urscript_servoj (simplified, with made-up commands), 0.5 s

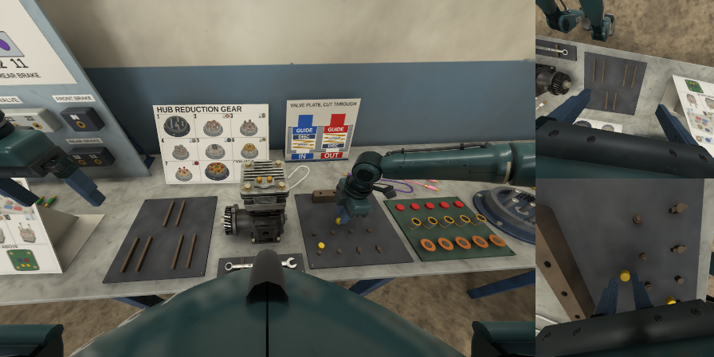R joints 95 49 -122 106 86 -62 -37, 425 -241 828, -1 0 -100, -100 -7 1, 23. L joints 93 87 -68 128 107 -110 44, 301 356 1080, 0 0 -100, 0 100 0, 110. Torso joints 396. Base. Head 0 46. Camera 110 0 1325, 70 0 -72, 0 -100 0
right: servoj([1.6624, 0.8531, -2.1360, 1.8446, 1.5033, -1.0797, -0.6477])
right: rq_move(201)
left: servoj([1.6315, 1.5120, -1.1831, 2.2282, 1.8606, -1.9184, 0.7688])
left: rq_move(1)
set_torso([0.396])
set_base([0.000, 0.000, 0.0000])
set_head([-0.0017, 0.7999])

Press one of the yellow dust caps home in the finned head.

right: servoj([1.6429, 0.8440, -2.1402, 1.8379, 1.4767, -1.0624, -0.6284])
left: servoj([1.6296, 1.5130, -1.1849, 2.2292, 1.8588, -1.9157, 0.7678])
set_base([0.000, 0.000, -0.0001])
set_head([-0.0035, 0.7980])
